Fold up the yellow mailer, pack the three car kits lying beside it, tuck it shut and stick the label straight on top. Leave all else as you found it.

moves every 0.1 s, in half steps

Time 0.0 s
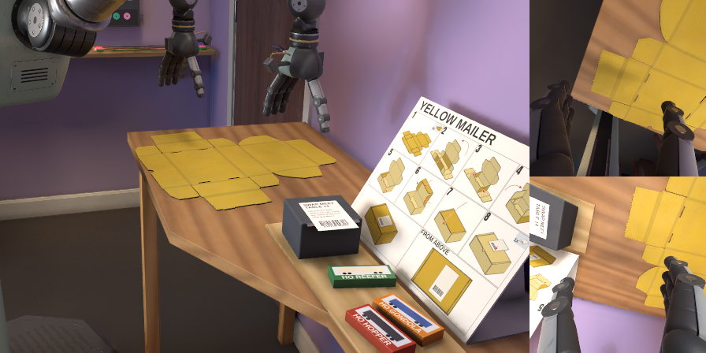C522 R524592560500600500432500574126t500425645i523574647m500574647r477574647e466500515 L452602654500600501567501426126t500576645i523426647m500426647r477426647e387505684

R496498501 L496498501
B497498495
B490494483
R496498495 B480488467
B470483453
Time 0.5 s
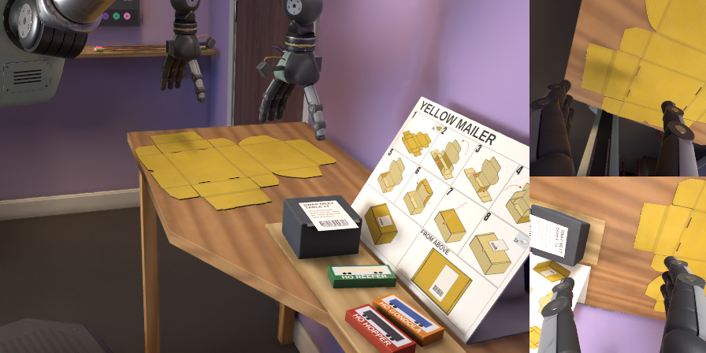C522 R520592543499600499438500578126t500425645i523574647m500574647r477574647e461500505 L454603642500600500562500421126t500576645i523426647m500426647r477426647e390505677

B463479442
L496496493 B459477434
R496496501 B458477431
B459478434
B464480442
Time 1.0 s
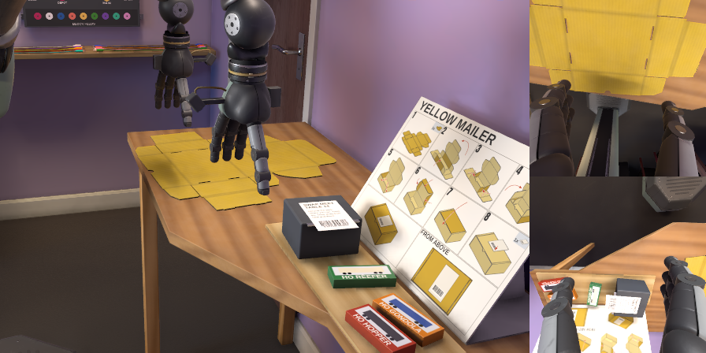C522 R497593483500600501456499590126t500425645i523574647m500574647r477574647e429500458 L455602594500600501543501410126t500576645i523426647m500426647r477426647e402505643

B469483450
B478488464
B489494481
hold
hold
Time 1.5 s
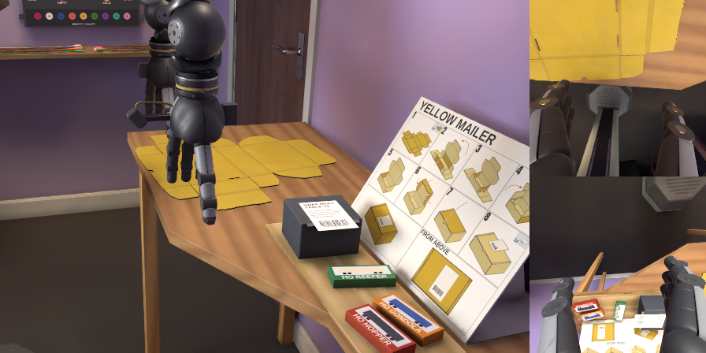C522 R481592458500600500467499594126t500425645i523574647m500574647r477574647e410500440 L452602572500600501532501405126t500576645i523426647m500426647r477426647e404505626

hold
hold
hold
hold
hold
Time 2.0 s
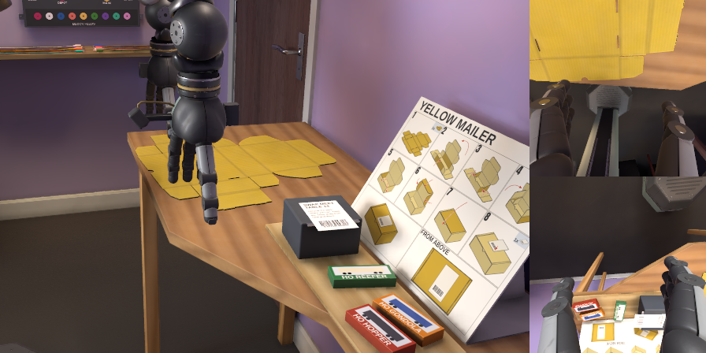C522 R481592457500600500467499594126t500425645i523574647m500574647r477574647e410500440 L452602572500600501532501405126t500576645i523426647m500426647r477426647e404505626

hold
hold
hold
L488494526500488500500
L478490556500472500500
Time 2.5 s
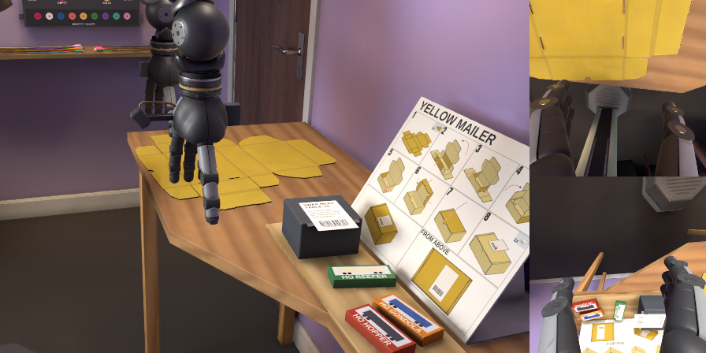C522 R481592458500600500467500594126t500425645i523574647m500574647r477574647e411500440 L452602575500600501536501407126t500576645i523426647m500426647r477426647e404505628

L469486591500456500500
L462484618500446500500
L458482628500440500500
L458480626500440500500e437494596
L458480626500440500500e423480581
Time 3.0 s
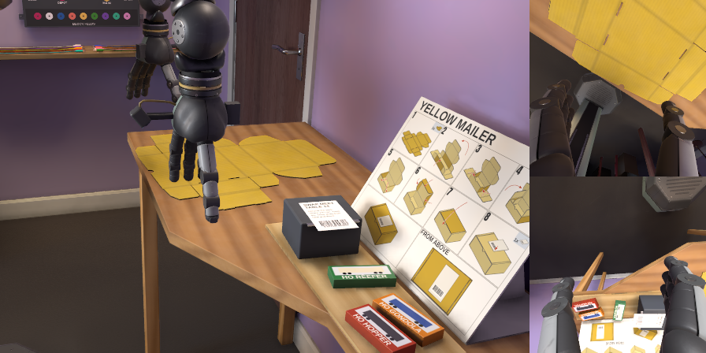C522 R481592458500600500467500594126t500425645i523574647m500574647r477574647e411500440 L442598605500600500576500435126t500576645i523426647m500426647r477426647e391504655

L457482624500440500500e421484574
L458482626500438500500
L459482629501438502500e423508569
L458484628501440502500e420494549
L458482626500440500500e420496543
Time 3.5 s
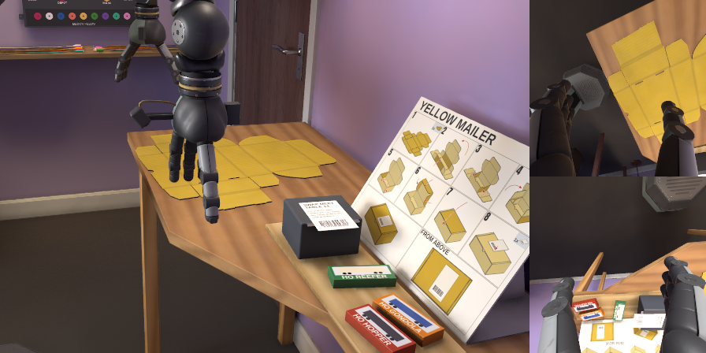C522 R481592458500600500467500594126t500425645i523574647m500574647r477574647e411500440 L430593643500600500600500494126t500576645i523426647m500426647r477426647e367503674

L459480623500440500500
L464484618501438502500
L483494598499434502500
L506504575497428503500
L526514551495426505500e525514499
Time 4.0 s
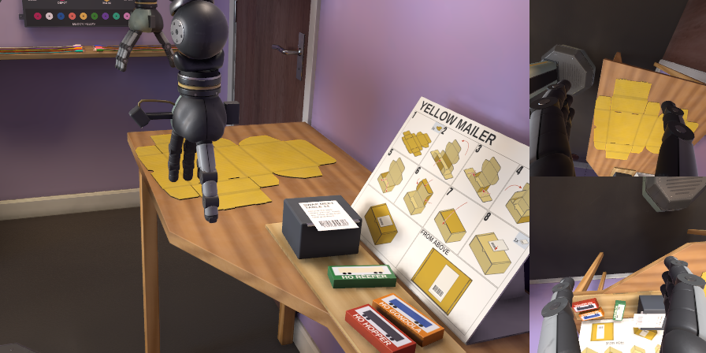C522 R481592458500600500467500594126t500425645i523574647m500574647r477574647e411500440 L425591667500600497588502548126t500576645i523426647m500426647r477426647e354508684

L539518535493422506500e538514494
L543520530491422505500e542518493
L543520530491422505500
L541520530493422504500
L543520530493422504500
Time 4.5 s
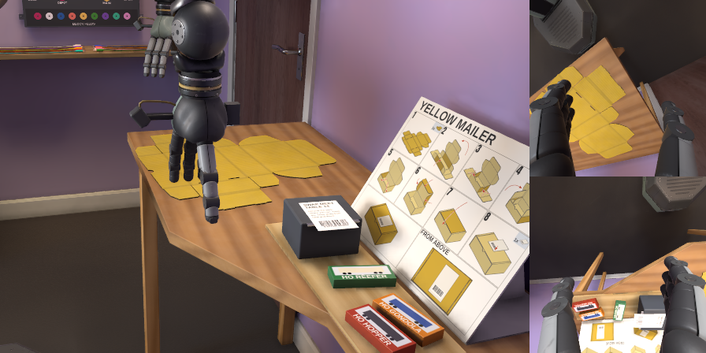C522 R481592458500600500467500594126t500425645i523574647m500574647r477574647e411500440 L437597676499599489531510594126t500576645i523426647m500426647r477426647e364513683

L543520530490420503500
L541520530490422503500
L532516525493438504500
L521510515497458503500
L510504508498478501500
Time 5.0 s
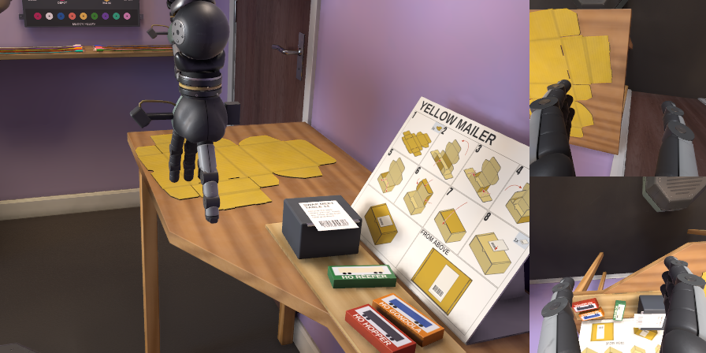C522 R481592458500600500467500594126t500425645i523574647m500574647r477574647e410500440 L448602683505599484468517593126t500576645i523426647m500426647r477426647e371520682

hold
hold
hold
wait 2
L496498499
hold
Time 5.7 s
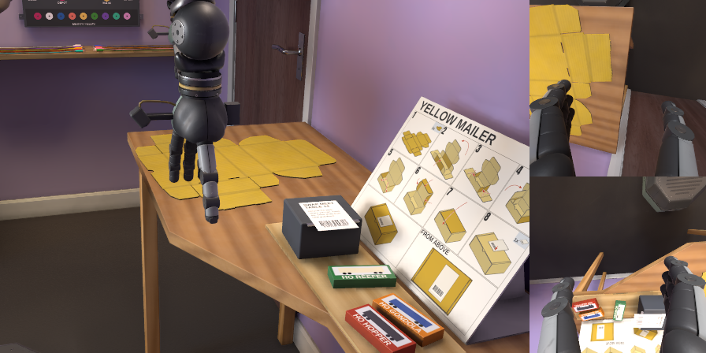C522 R481592458500600500467500594126t500425645i523574647m500574647r477574647e410500440 L448602683505599484468517593126t500576645i523426647m500426647r477426647e371521682

L496498499
hold
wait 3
R495500497502502499500
R494504493504504499500
R493508489506504498500
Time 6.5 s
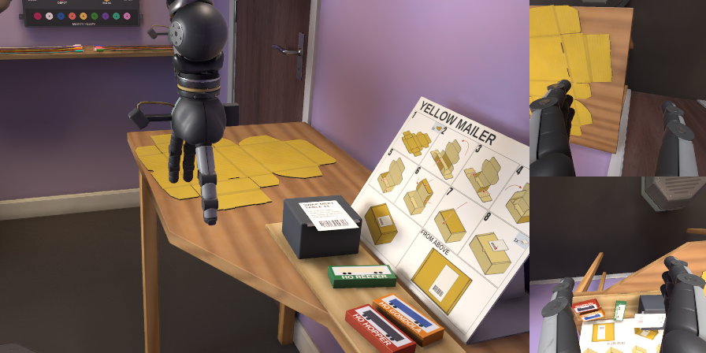C522 R481593458500600501468499595126t500425645i523574647m500574647r477574647e410501438 L448602683505598484468517593126t500576645i523426647m500426647r477426647e371521682

R492512488508506500500
R491516488510508499500
R489522489512510499500
R487526489515510500500
R485530492516512500500
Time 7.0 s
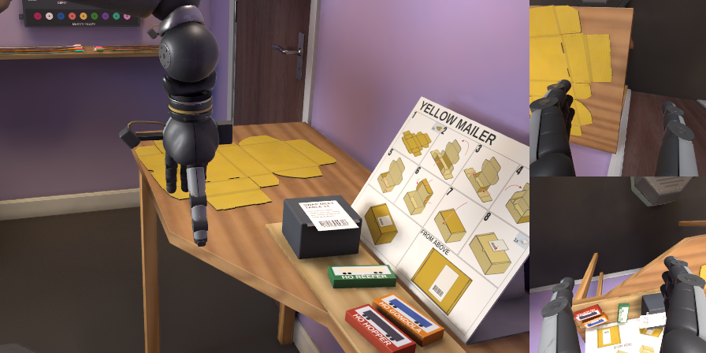C522 R479598455501599512475489596126t500425645i523574647m500574647r477574647e406508431 L448602683505598484468517593126t500576645i523426647m500426647r477426647e371521682

R486538495516512500500
R486544504519510501500
R487548512521510502500
R487552522523510502500
R489556534525508501500e495576474
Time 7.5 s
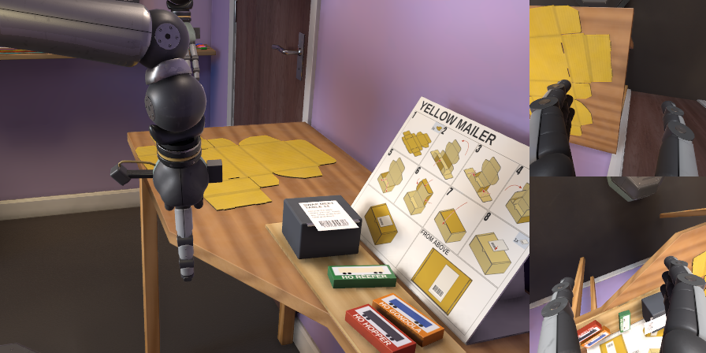C522 R476611457501595531485470594126t500425645i523574647m500574647r477574647e402524422 L448602683505599484468517593126t500576645i523426647m500426647r477426647e371521682

R488560549528508503500e498586478
R490560563528506505500e506596486
R493560581528502505500e514600492
R495556597528500505500e522598504
R498550613531498506500e528598513
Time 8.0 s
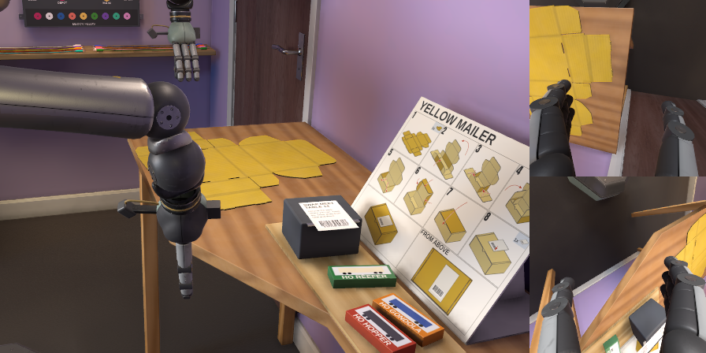C522 R475627478499584555491445583126t500425645i523574647m500574647r477574647e404548419 L448602683505599484468517593126t500576645i523426647m500426647r477426647e371521682

R495546624529496509500e536600525 Le503496495
R496536638527494509500e545596537
R492530645524494512500e552586548
R490522654521492515500e561580562
R486514659517490518500e568570575
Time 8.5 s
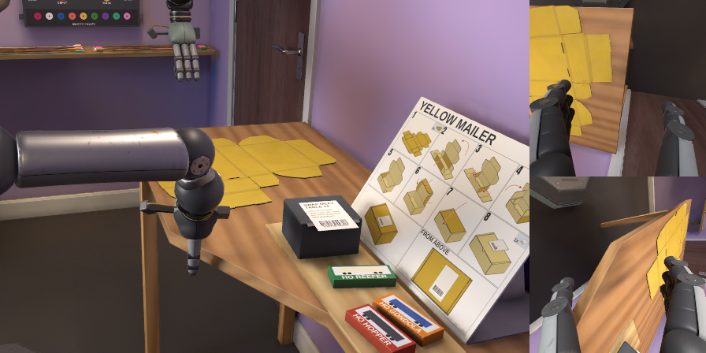C522 R473637516487567573494426567126t500425645i523574647m500574647r477574647e417573430 L448602683505599484468517593126t500576645i523426647m500426647r477426647e371520682

R478508664512488522500e573556586
R480494676511486518500t500508504e581544598
R481484702511478511500t500521512e590536618
R505506505496496501500t500526514 B500500500
Rt500527514
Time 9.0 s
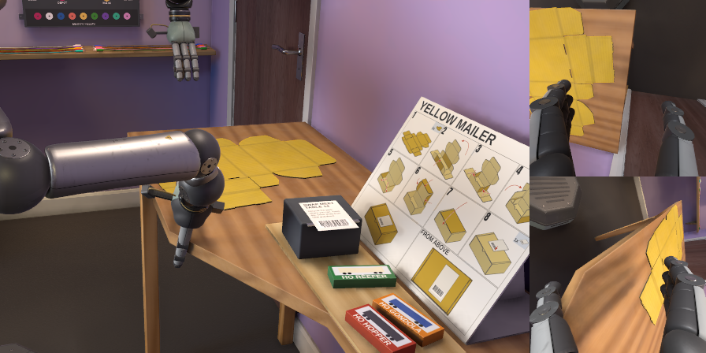C522 R467639529480566572508428569126t500413638i523574647m500574647r477574647e422578436 L448602682505599484468517593126t500576645i523426647m500426647r477426647e372520681

R501500512t500526512
Rt500523510
Rt500523509
R504492515507492496500t500522509
R501492510t500521508
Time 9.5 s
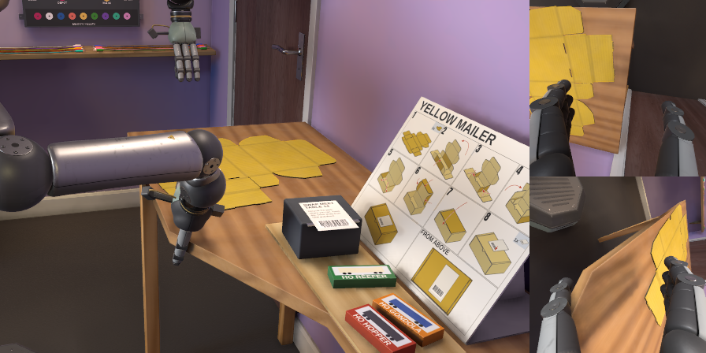C522 R467640528478567571508429570126t500423645i523574647m500574647r477574647e422577436 L448602682505599484468517593126t500576645i523426647m500426647r477426647e372520681

R496490501t500520507
R491488488
R491476482502494493500
R490458480494494493500t500511503
R493438483487492491500t500505501
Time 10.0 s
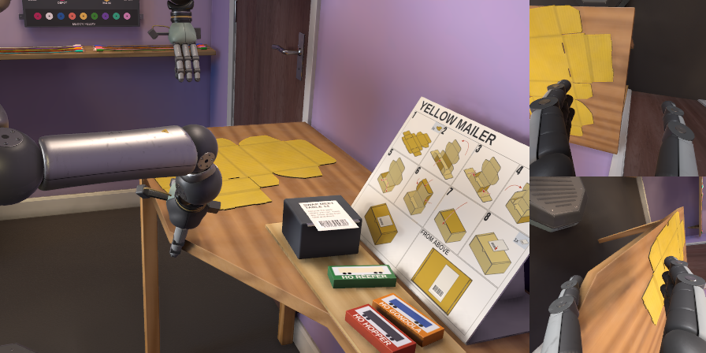C522 R465636525477567570504429570120t500436650i523574647m500574647r477574647e420574433 L448602682505599484468517593126t500576645i523426647m500426647r477426647e371520682

R497420490482492488500t500502500e518458499
R497420503478492489500t500498499e525458508
R495432518478492489500t500493498e536460519
R494458545479492491500t500488496e547474537
R491482573481492491500t500489496e563478555
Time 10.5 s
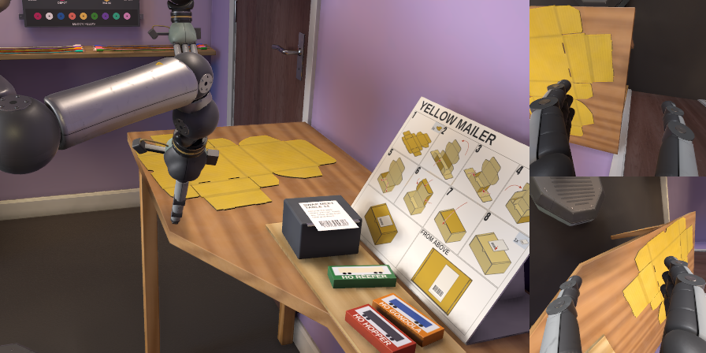C522 R464620528480581555493443582123t500433648i523574647m500574647r477574647e427564436 L448602682505599484468517593126t500576645i523426647m500426647r477426647e371520682

R490496594481492491500t500492497e572480574
R490500600481492491500t500495498e576472587
R491502602481494491500e574462598
R491504602481494491500e566454606
R489504603481494491500e561444618
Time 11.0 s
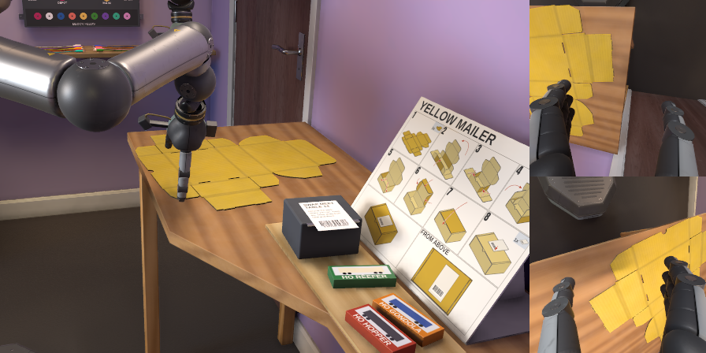C522 R462620555483591538483460590126t500425645i523574647m500574647r477574647e446555459 L448602682505599484468517593126t500576645i523426647m500426647r477426647e371520682

R489502603481494491500e551436627
R489502603483494490500e536428633
R488504601483492490500e523434639
R490504598483492490500e509448647
R488504599483494490500e494452653
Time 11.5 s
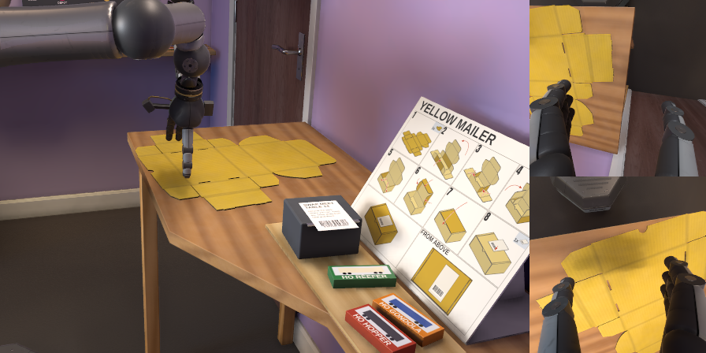C522 R460622583490598519474479594126t500425645i523574647m500574647r477574647e455537496 L448602682505598483468517593126t500576645i523426647m500426647r477426647e371520682

R488504599481494491500e480464655
R487502603481494491500e463470659
R487504591485494492500e454476641
R491502567490494492500
R494500539493496496500
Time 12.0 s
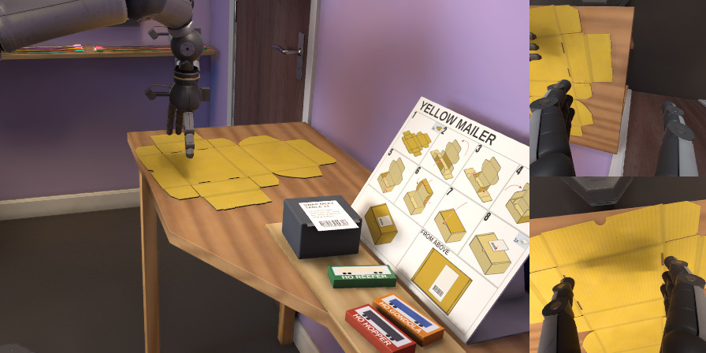C522 R457624607497600503468496595126t500425645i523574647m500574647r477574647e446529534 L448602683505598483468517593126t500576645i523426647m500426647r477426647e371520682

R497500513
hold
hold
hold
hold
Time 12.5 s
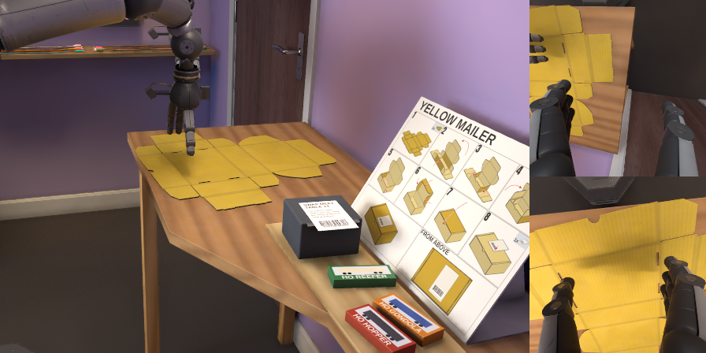C522 R457624609497600502467498594126t500425645i523574647m500574647r477574647e444529538 L448602682505598483468517593126t500576645i523426647m500426647r477426647e371520682

hold
R495496497
hold
hold
hold
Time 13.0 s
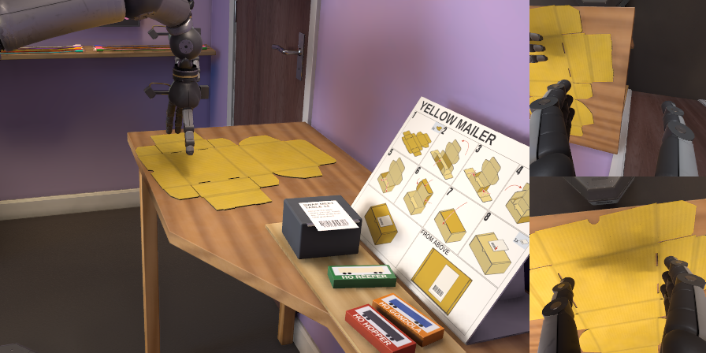C522 R457624609497600502467498594126t500425645i523574647m500574647r477574647e444529538 L448602683505598483468517593126t500576645i523426647m500426647r477426647e371520682

R498508494 L501500498494494500500
R497520490499502498500 L506504500487486499500
R496534486499504496500 L511508503479476499500
R496542485497504497500 L513510503473468499500
R496540485497502497500 L515512502468466498500
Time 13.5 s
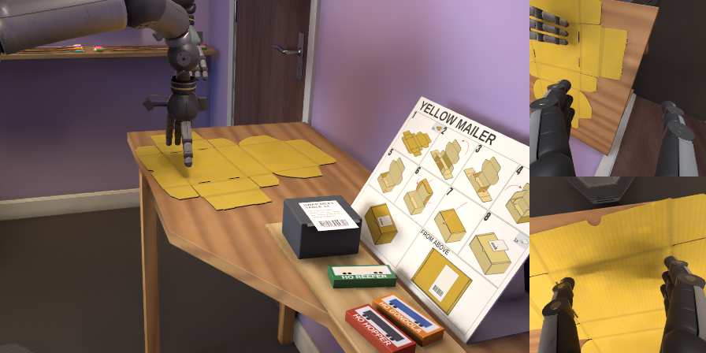C522 R457632607499600500469500595126t500425645i523574647m500574647r477574647e445533537 L451604683510594468451533581126t500576645i523426647m500426647r477426647e372524683

R495532491 L516512504468464498500
R496524495 L515512502468464498500
R499520496 L513512501471468500500
R499518496 L511510501477474500500
R499516498 L508504500483482498500
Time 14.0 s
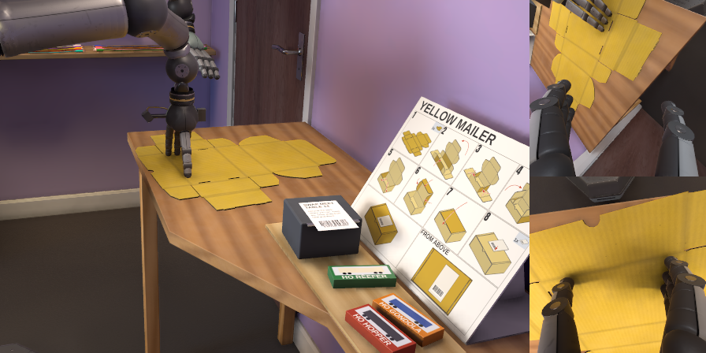C522 R456637606500600500469500595126t500424645i523574647m500574647r477574647e446537537 L456608684523583450431550552126t500576645i523426647m500426647r477426647e371534686

R499516496 L502502499491490498500
R499520496 L499502498
hold
hold
hold
Rt500502501
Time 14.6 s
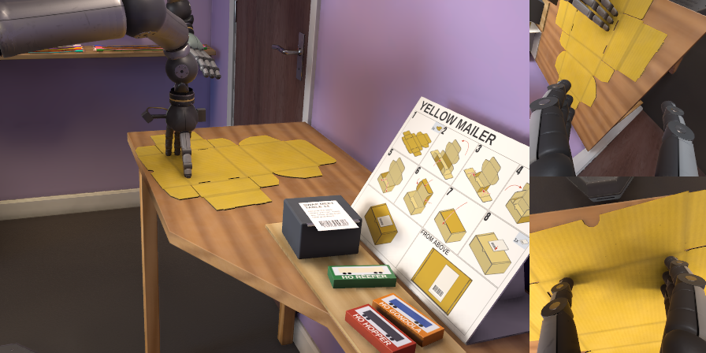C522 R456638606500600501469499595126t500423645i523574647m500574647r477574647e446538537 L456608684525582448430552549126t500576645i523426647m500426647r477426647e370536687

hold
hold
L501498498
Rt500503501 L503498497
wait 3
R493518489498502501500 L505504495492492502500
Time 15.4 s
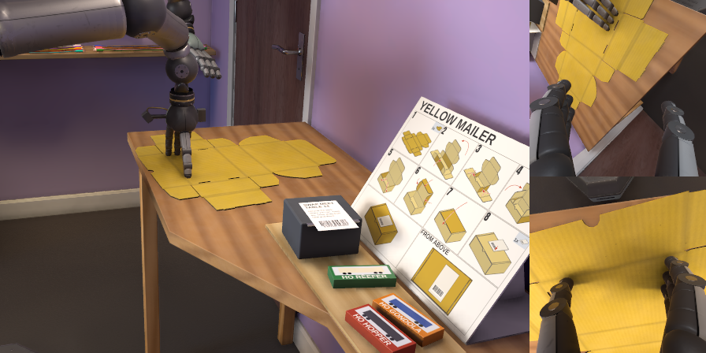C522 R456638606500600501469499595126t500424644i523574646m500574646r477574646e446538537 L456608684525582448430552549126t500576645i523426647m500426647r477426647e371536686

R485518481 L512510491483484505500
R473520468498504501500t500503501e511504478 L519520486471476506500
R463518456t500503502i500498501m500498501r500498501e516504467 L525524479463470508500
R459518449499504502500i500497501m500497501r500497501e517510464 L527528476459466509500
R461518448501506502500e515510465 L529528476459464509500
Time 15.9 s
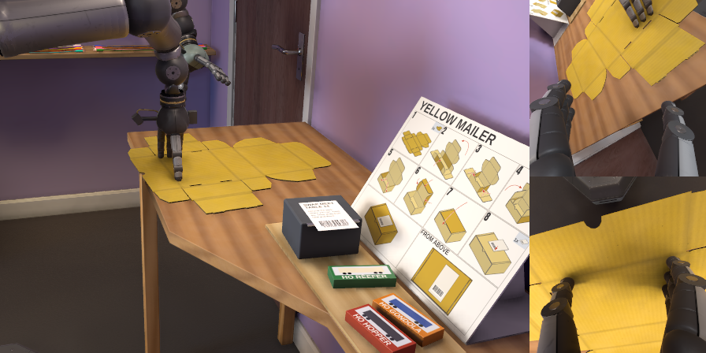C522 R451638600501600500472500596126t500425645i523576646m500576646r477576646e449536531 L463614680534567434419556515126t500576645i523426647m500426647r477426647e373547686

R462520450501506502500 L527530476459462509500
R462520452499506502500i500496502m500496502r500496502 L527530476459464509500
R462520452499506502500t500503501 L527530476457464510500
R462520450i500495502 L528530474457464510500
R461520448499504502500m500495502r500495502 L526530474459464509500
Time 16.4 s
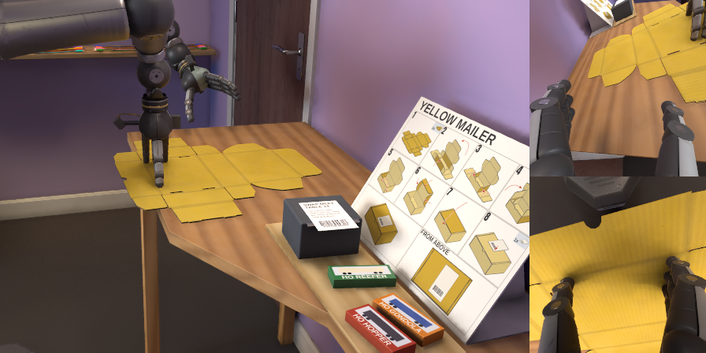C522 R442638589502600501476500597126t500425645i523576646m500576646r477576646e451536522 L471622673553544427417544466126t500576645i523426647m500426647r477426647e368568687

R462520450499506502500i500494502 L527530476459464509500
R468520459m500494502 L527528476458464507500e461582486
R476520467499502502500i500494503r500494502 L526528474460464507500
R483520478499502502500i500494503m500494502 L519520480469472507500
L514514484478480504500
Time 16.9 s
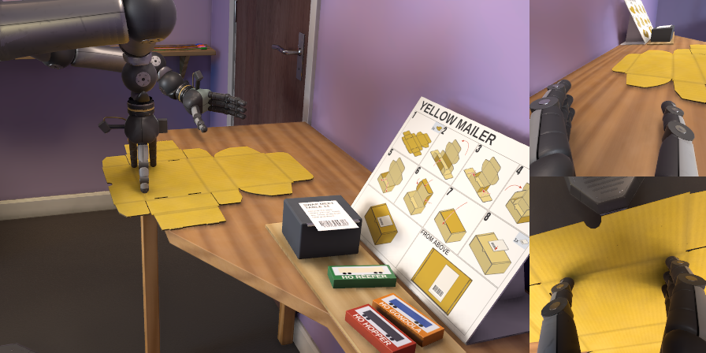C522 R436638582502600501480499598126t500424645i523575646m500575646r477575646e453536516 L479629667572523435431518429126t500576645i523426647m500426647r477426647e357589683

Ri500494502 L508504492490490501500
Ri500494502m500494502r500493502
hold
Ri500494502 L499498496500500500500
Rm500494503r500493503
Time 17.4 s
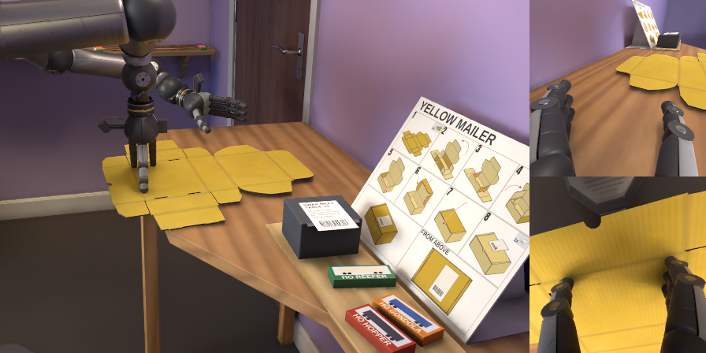C522 R436638582501600501480499598126t500424645i523574647m500574646r477575646e453536516 L480630667575521438435514426126t500576645i523426647m500426647r477426647e356592681

R492518488499500496500t500504502i500494502
R492518486501500489500i500494502m500493503
R490518486505500480500r500492504
R490516486507500473500e495498520 L502496491
R491514488509500471500e493494527 L509498473
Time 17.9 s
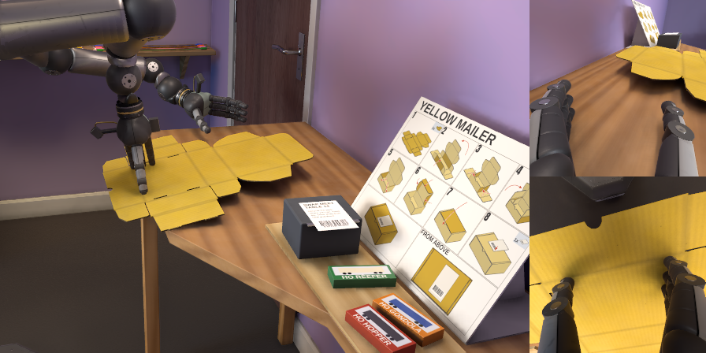C522 R435638582516598507479497598126t500425645i523573647m500574647r477575647e452535517 L480630666575521438435514426126t500576645i523426647m500426647r477426647e356592681

R491512490509500473500r500492503e489484534 L518500453
R494510491506502478500e486482539 L524502444
R496508493504502484500t500503501i500497501r500493502e487486535 L525498441
R498508494502500491500i500498501m500496501e495496518 L522500444
Ri500499501r500495501e498502509 L522500442
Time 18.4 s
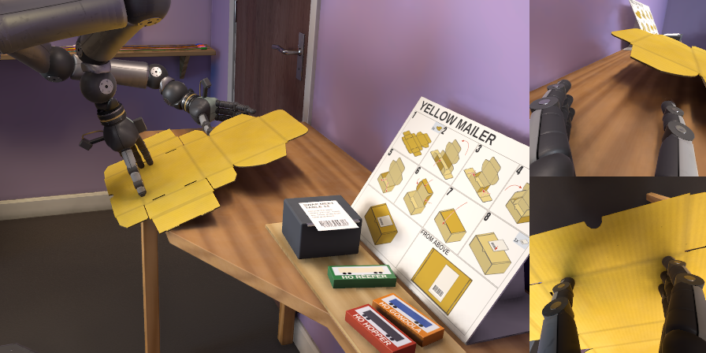C522 R434638581533593513479494598126t500425645i523571648m500572648r477571648e449530525 L485630654575521437435514426126t500576645i523426647m500426647r477426647e359596677

Ri500499500m500497500r500497500 L523502442
Ri500499500m500498500 L524500444
Ri500500499r500498501 L523500442
Rm500499501r500499501 L522500444
Rt500502500m500500501 L517500458
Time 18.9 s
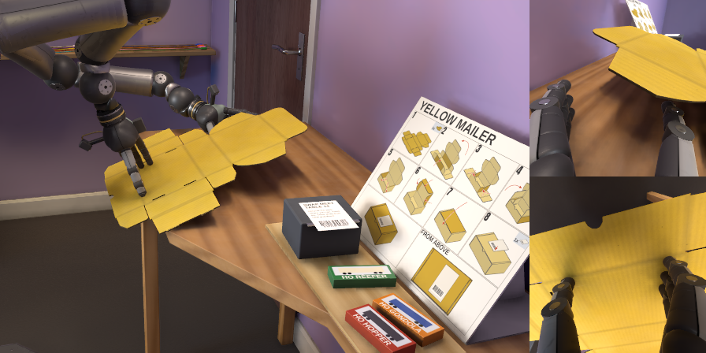C522 R434638581534593513479494598126t500425645i523572647m500572647r477571647e449530525 L493631637575521437435514426126t500576645i523426647m500426647r477426647e363601672

R503504497i500500501r500499500 L511498472
R508506500497500505500t500501500i500500501r500499500 L508498485
R515506502497502511500i500500501m500499500r500499500 L509498495
R527506507494502516500m500500499r500501500 L513496503
R538506510491502521500t500501501 L518496505
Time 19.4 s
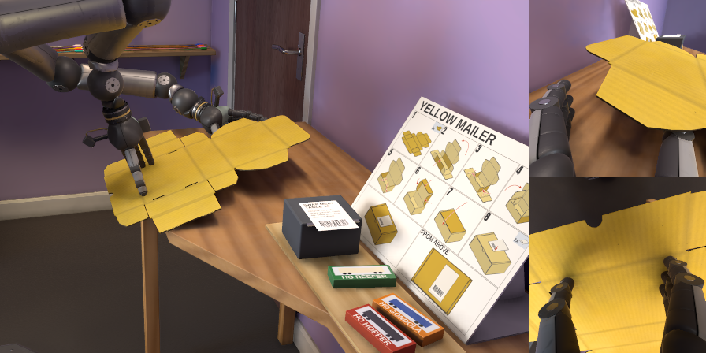C522 R435638581528595511479495598126t500425644i523573647m500572647r477572647e450530521 L495630634575520438435514426126t500576645i523426647m500426647r477426647e366601670

R544510511491500521500m500501500 L521498507
R546514510492500523500i500501500r500501500 L521496507
R546516510490502524500 L520496505
R544518509491502521500 L520496505501500502500
R537520506492502517500 L516496504
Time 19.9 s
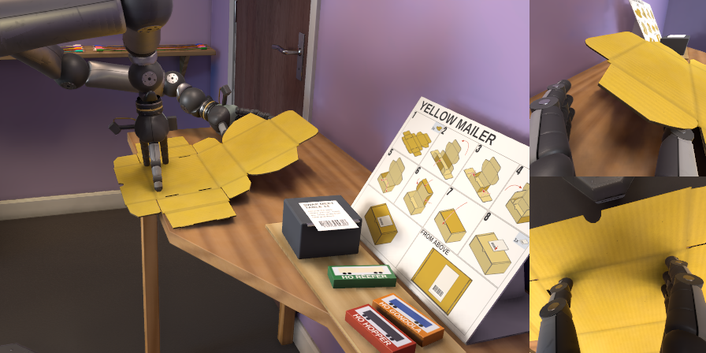C522 R445637585506600504479498598126t500423644i523575647m500574646r477575646e452532517 L501630636575521438435514426126t500575645i523426647m500426647r477426647e373598668

R524520504493502512500i500499500 L511494501
R512518499t500504503i500498500
Rt500505503r500498501
R503516495496500501500i500498500 Lt500502499
Rt500505502
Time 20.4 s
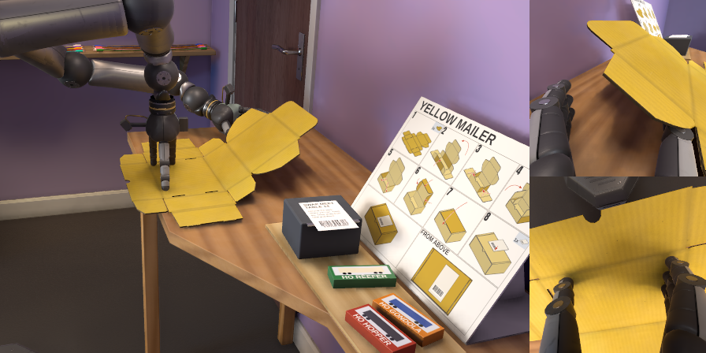C522 R448637586501600501480499598126t500423645i523575646m500574647r477575646e452533519 L502629637575521438434514426126t500575645i523426647m500426647r477426647e374597668

R503518495
Ri500498501r500497501
Rt500505501 L496492495499504504500
Rt500506501 L491482490499508511500
Rm500498501 L486470485499514513500
